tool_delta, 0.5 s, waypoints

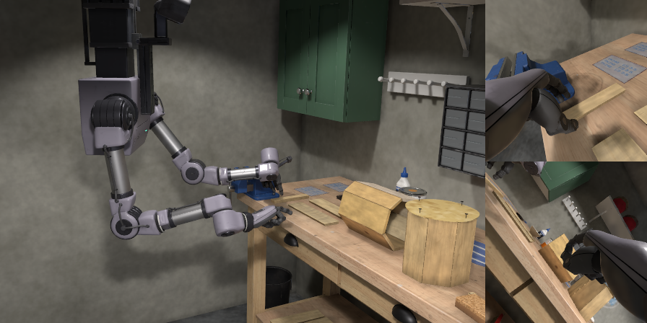R 144 579 1522, 78 61 15, 46 -71 53, 0, tips 33 78 94, 26 110 121, 5 41 64, -11 38 59, -27 36 54. L 163 595 2033, 36 92 13, 33 1 -94, 46, tips 15 -16 125, 23 -77 126, 5 -77 125, -11 -40 66, -27 -37 60. Base. Camera 1531, 0 22 97, 100 -1 0

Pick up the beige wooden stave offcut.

R500500500t501500500i500500500m500500500r500500500l500500500 L476502484500493499501t500500500i500500500m500500500r500500500l500500500 B500500500
